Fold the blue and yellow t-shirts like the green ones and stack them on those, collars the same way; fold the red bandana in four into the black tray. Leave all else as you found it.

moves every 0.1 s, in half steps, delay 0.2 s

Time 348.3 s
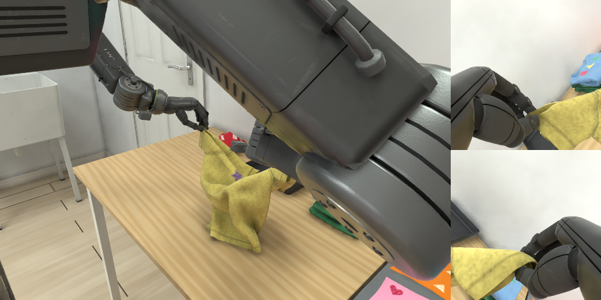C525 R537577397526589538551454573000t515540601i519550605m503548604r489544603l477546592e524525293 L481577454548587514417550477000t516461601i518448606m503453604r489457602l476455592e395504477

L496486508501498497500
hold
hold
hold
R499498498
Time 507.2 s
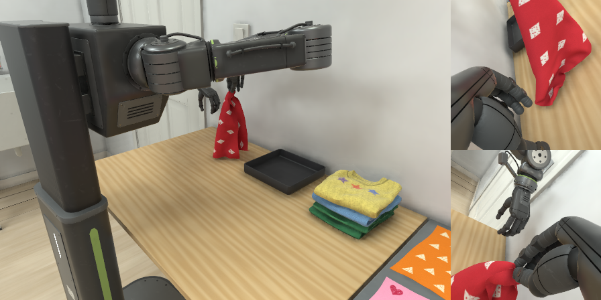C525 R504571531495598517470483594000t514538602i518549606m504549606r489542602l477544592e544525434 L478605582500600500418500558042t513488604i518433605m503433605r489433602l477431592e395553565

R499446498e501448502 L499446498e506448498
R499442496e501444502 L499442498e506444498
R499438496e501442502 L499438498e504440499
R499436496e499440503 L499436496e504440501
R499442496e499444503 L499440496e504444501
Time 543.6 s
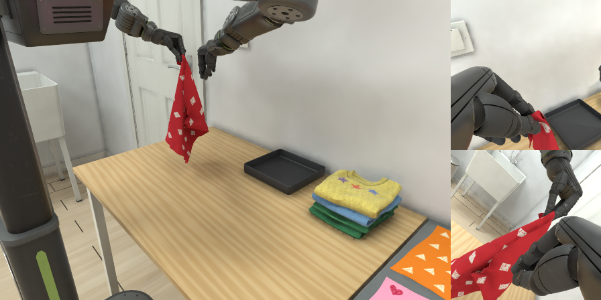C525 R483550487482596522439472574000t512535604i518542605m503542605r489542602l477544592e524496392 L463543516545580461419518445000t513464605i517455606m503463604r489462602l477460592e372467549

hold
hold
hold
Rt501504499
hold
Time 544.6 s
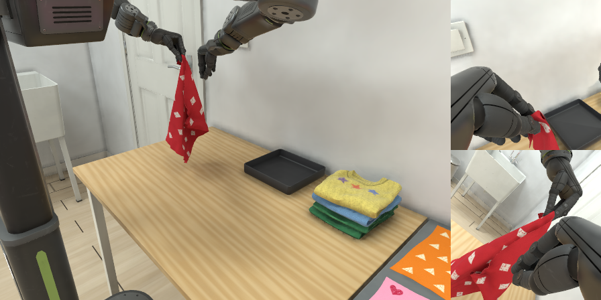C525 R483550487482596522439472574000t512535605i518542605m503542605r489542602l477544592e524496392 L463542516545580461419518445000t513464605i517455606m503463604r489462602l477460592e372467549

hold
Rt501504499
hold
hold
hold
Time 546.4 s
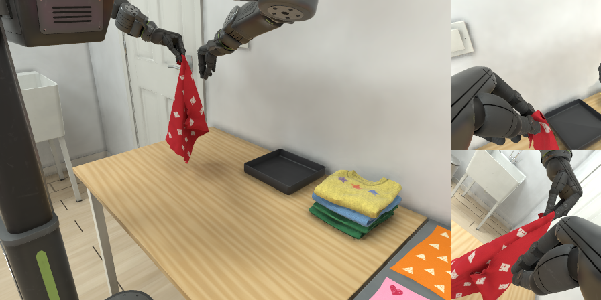C525 R483550487482596522439472574000t512535604i518542605m503542605r489542602l477544592e524496392 L463542516545580461419518445000t513464605i517455606m503463604r489462602l477460592e372467549

hold
Rt501504499
hold
hold
hold
Rt501503499
hold
hold
hold
hold
Rt501504499
hold
hold
hold
Rt501503499
hold
hold
hold
hold
hold
hold
Rt501504499
hold
hold
hold
Rt501503499
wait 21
R502508493500514500500
R505518490502528499500i500498499
R509524487502538499500t501499500i500505501m500504500r500504500l500504500
R508526485502542499500i500506501m500503500r500503500l500503500
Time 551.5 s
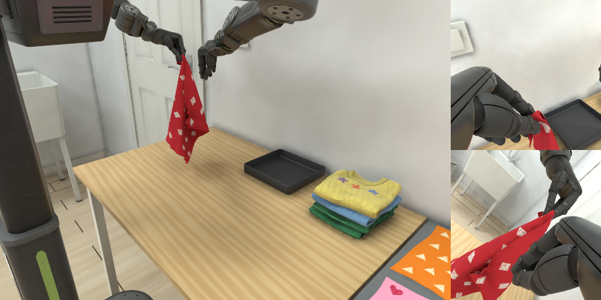C525 R483551487483596522442472577000t512535604i518542605m503542605r489542602l477544592e524496392 L463542516545580461419518445000t513464605i517455606m503463604r489462602l477460592e372467549

R505524484503542501500t501494500i500507500m500508500r500508500l500507500
R504526484504542501500t501499500i500504500m500502500r500502500l500502500
R506524486504544501500t501494500i500507499m500506500r500506500l500506500
R509526487504544499500t500499500i500503500m500501500r500501500l500502500
R513526488504546499500t500494500i500506500m500506500r500506500l500506500
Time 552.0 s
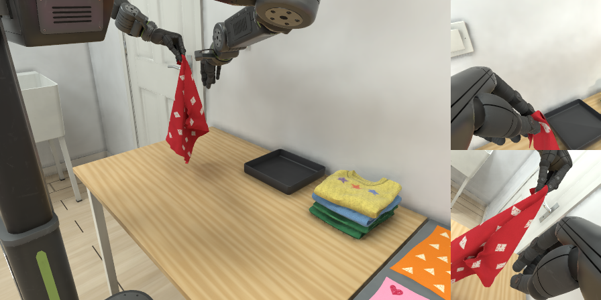C525 R485556484490596527465471589003t512531605i518546606m503548605r489548602l477549592e523498386 L463542516545580461419518445000t513464605i517455606m503463604r489462602l477460592e372467549

R511526488504546499500t500498500i500502500m500502500r500502500l500502500
R511526488504546499500t500495500i500505500m500505500r500505500l500505500
R510526486504546499500t500498500i500502500m500502500r500502500l500502500
R510528486504546499500t500496500i500505500m500504500r500504500l500504500
R510528486504546499500t500498500i500502500m500502500r500502500l500502500
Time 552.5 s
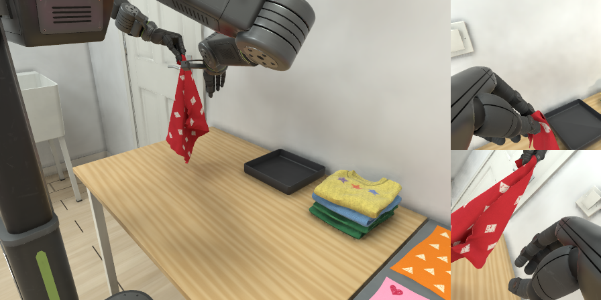C525 R487561482497595530490470595013t512527605i518552605m503552605r489553602l477554592e517512378 L463542516545580461419518445000t513464605i517455606m503463604r489462602l477460592e372467549

R510528486504546499500t500496500i500504500m500504500r500504500l500504500
R510526486504546499500t500498500i500502500m500502500r500502500l500502500
R509526487502546499500t500496500i500504500m500504500r500504500l500504500
R509526487502546499500t500498500i500502500m500502500r500502500l500502500e463546501
R507526489502544499500t500496500i500503500m500503500r500503500l500503500
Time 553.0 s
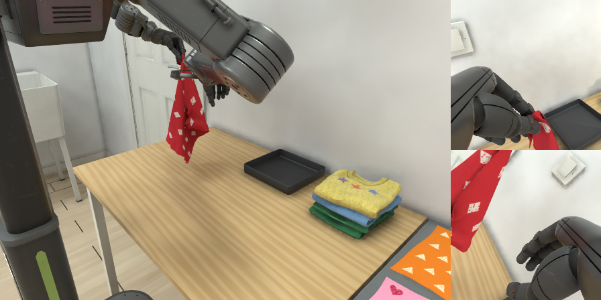C525 R490567480508595531522468592023t512522605i518557605m503557605r489558602l477560592e509523374 L463542516545580461419518445000t513464605i517455606m503463604r489462602l477460592e372467549

R507528489502544499500t500498500
R503526491502544499500t500496500i500503500m500503500r500503500l500503500
R498524494504544499500
R493522498508540506500
R488520502515536514500
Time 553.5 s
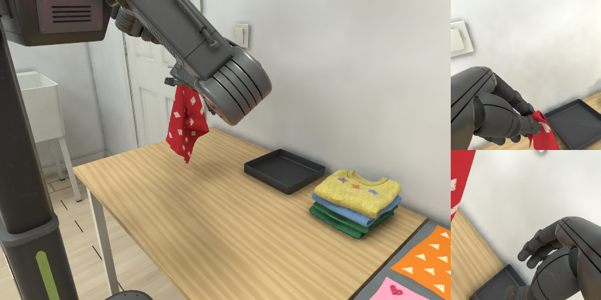C525 R492572478516594529546467582030t512518604i518561605m503561605r489561602l477563592e501532375 L463542516545580461419518445000t513464605i517455606m503463604r489462602l477460592e372467549

R483516505521532521500
R478514509526528523500
R474512512527528525500
R473512515529528525500e456530505
R471512515529528525500
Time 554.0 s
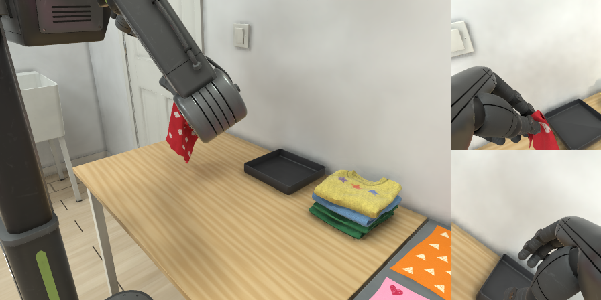C525 R489576479514592536569465563033t512516604i518562605m503562605r489563602l477564592e492540376 L463542516545580461419518445000t513464605i517455606m503463604r489462602l477460592e372467549

R469512516529528525500
R469512516527528525500
R469512516527528527500
R469510514527528527500
R469512514529528525500
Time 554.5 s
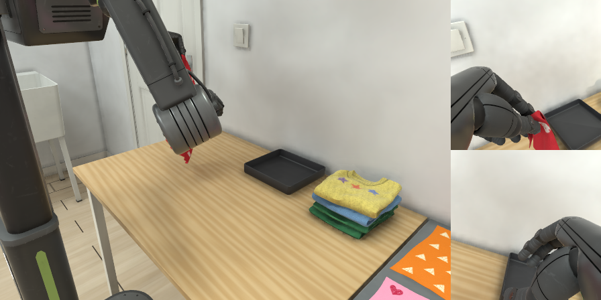C525 R484578483507586551585468542034t512516604i518562605m503562605r489563602l477564592e482546377 L463542516545580461419518445000t513464605i517455606m503463604r489462602l477460592e372467549

R469512514529528525500
R471512515529528525500e446522515
R469512516527528525500
R469512514527528525500
R469512514527528525500
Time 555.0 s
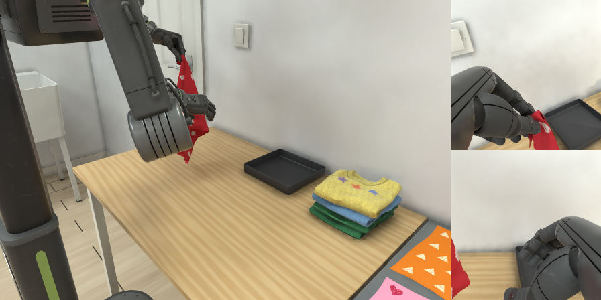C525 R478580487504575566596478519034t512516604i518562605m503562605r489563602l477564592e471552379 L463542516545580461419518445000t513464605i517455606m503463604r489462602l477460592e372467549

R469512514527528525500
R469512516529528525500
R469512516527526525500
R478508511520518519500
R487504504
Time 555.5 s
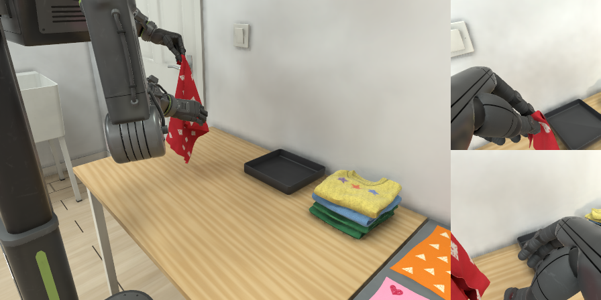C525 R472583491506562578600493498034t512516604i518562605m503562605r489563602l477564592e459555383 L463542516545580461419518445000t513464605i517455606m503463604r489462602l477460592e372467549

hold
hold
hold
hold
R500502508500496500500
R500506519500492500500
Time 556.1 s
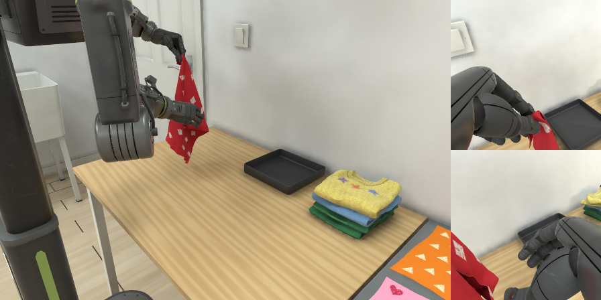C525 R470583493507557582600500491034t512516604i518562605m503562605r489563602l477564592e454556385 L463542516545580461419518445000t513464605i517455606m503463604r489462602l477460592e372467549

R498510528500490500500
R497510530500488500500e518500526
R497512530500488500500e520500525
R499512530500488500500
R500514527
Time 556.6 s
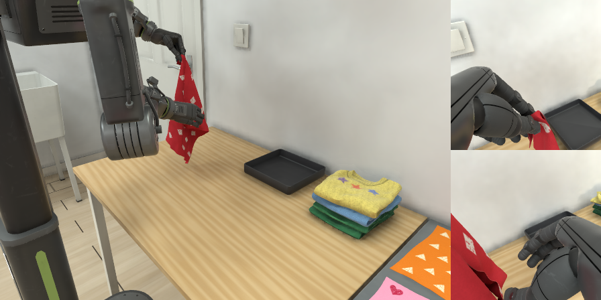C525 R470585497503558582600500497034t512516604i518562605m503562605r489563602l477564592e455556387 L463542516545580461419518445000t513464605i517455606m503463604r489462602l477460592e372467549

R500512527500494500500
R501512523
R502514520
R503512518
R505512515
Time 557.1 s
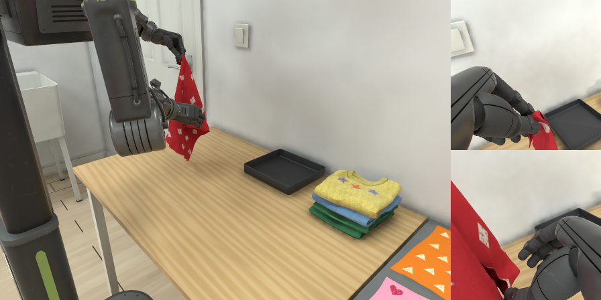C525 R470588503499558582600500501034t512516604i518562605m503562605r489563602l477564592e458556392 L463542516545580461419518445000t513464605i517455606m503463604r489462602l477460592e372467549

R505510511
R507510508
hold
hold
hold
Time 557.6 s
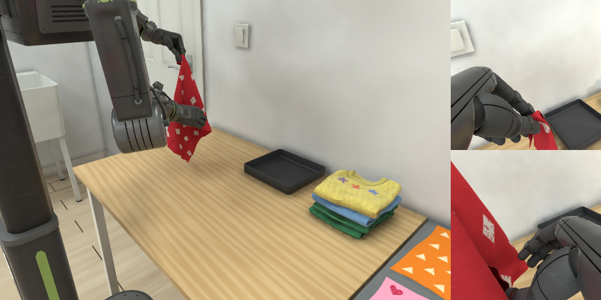C525 R471590506499558582600500502034t512516604i518562605m503562605r489563602l477564592e457556396 L463542516545580461419518445000t513464605i517455606m503463604r489462602l477460592e372467549

hold
hold
hold
hold
hold
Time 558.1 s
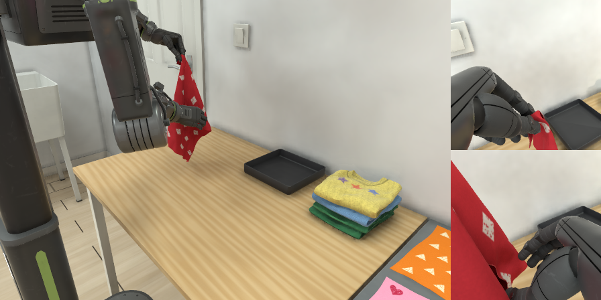C525 R471591506499558582600500502034t512516604i518562605m503562605r489563602l477564592e458556396 L463542516545580461419518445000t513464605i517455606m503463604r489462602l477460592e372467549

hold
hold
hold
hold
hold
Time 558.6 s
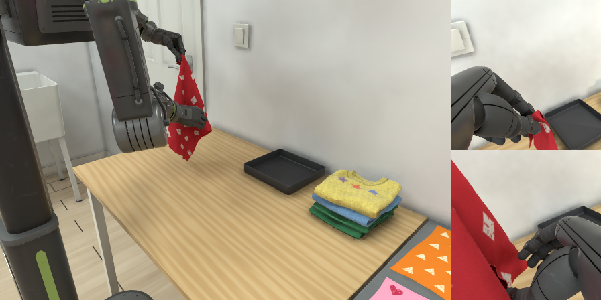C525 R471591506499558582600500502034t512516604i518562605m503562605r489563602l477564592e458556396 L463542516545580461419518445000t513464605i517455606m503463604r489462602l477460592e372467549

hold
hold
hold
hold
hold
hold
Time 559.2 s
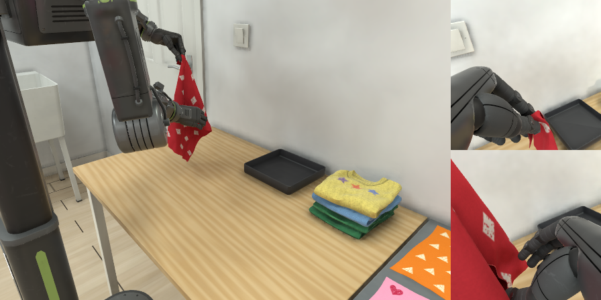C525 R471591506499558582600500502034t512516604i518562605m503562605r489563602l477564592e458556396 L463542516545580461419518445000t513464605i517455606m503463604r489462602l477460592e372467549

hold
R501500497502498499500t500498500i500503500m500503500r500503500l500503500
R504498499504496501500i500502500r500502500
R503498497504494501500t500496500i500505500m500505500r500504500l500505500
R505496496504492501500t501498500i500502500m500502500r500502500l500502500
R505494496504492501500t501495500i500505500m500504500r500505500l500504500
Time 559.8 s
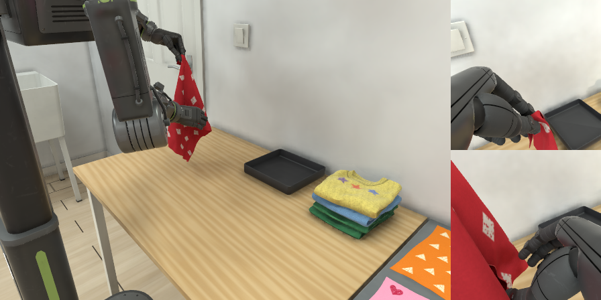C525 R471591506498557582600500503037t512515604i518564605m503564605r489565602l477566592e458556396 L463542516545580461419518445000t513464605i517455606m503463604r489462602l477460592e372467549

R505494496504492501500t500498500i500502500m500501500r501502500l500501500
R505494496504492501500t500494500i500505500m501505500r501505500l501503500
R505496496504492501500t500498500i500502500m501502500r500502500l500502500
R507496496504492501500t500494500i500505500m500506500r500506500l501504500
R505494496504492501500t500498500i500502500m500502500r500502500l500502500
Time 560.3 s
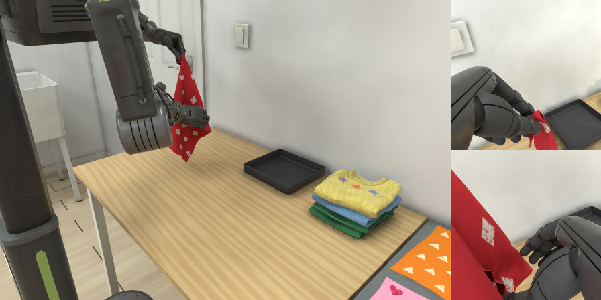C525 R472590506494555583600500507045t513511605i518568605m503568605r489569602l477570592e461556394 L463542516545580461419518445000t513464605i517455606m503463604r489462602l477460592e372467549

R505494496506492500500t500494500i500506500m500506500r500506500l500503499
R505494496t500497500i500502500m500502500r500502500l500502499
R505494496506494500500t500494500i500506500m500506500r500506500l500505498
R505494496504492501500t500497500i500502500m500502500r500502500
R506494498504492501500t500494500i500505500m500506500r500505500l500505498
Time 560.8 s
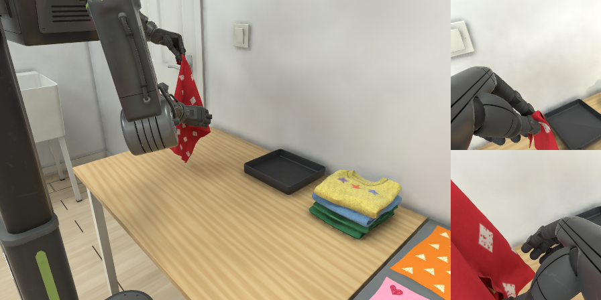C525 R473589506489552585599500513058t513504605i518575606m503575605r490576602l477575591e463555392 L463542516545580461419518445000t513464605i517455606m503463604r489462602l477460592e372467549

R506494498504492501500t500497500m500503500l500503499
R506494498504492501500t500495500i500505500m500505500r500506500l500504498
R506494498504492501500r500503500
R505494496504492501500t500495500i500505500m500505500r500505500l500504498e522494495
R505496496504492501500
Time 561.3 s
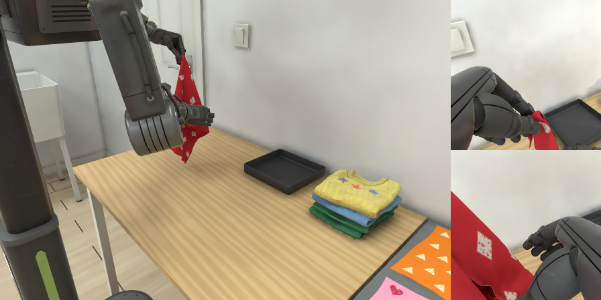C525 R474588506485550585598500518070t512498605i518581606m503581605r489581602l477581589e466555391 L463542516545580461419518445000t513464605i517455606m503463604r489462602l477460592e372467549

hold
hold
hold
R499498498l500499501
hold
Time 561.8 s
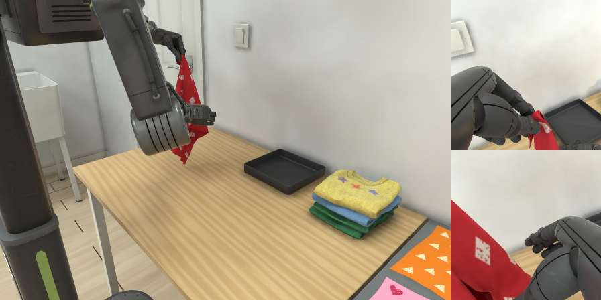C525 R474587506480547586597500522080t512493604i518586605m503585605r489586602l477585587e469554390 L463542516545580461419518445000t513464605i517455606m503463604r489462602l477460592e372467549

Rl499500500
hold
Rl500501500
hold
hold
